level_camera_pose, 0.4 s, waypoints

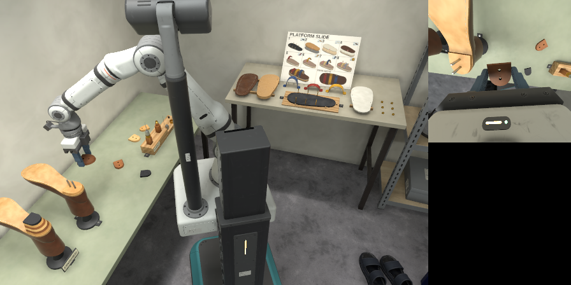R -528 782 842, -1 100 0, 9 0 100, 52. Base. Camera 1037, -4 66 75, 100 5 0
R368696460499600500509500600052 B500500500

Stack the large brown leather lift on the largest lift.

R362692439499600500529501596041
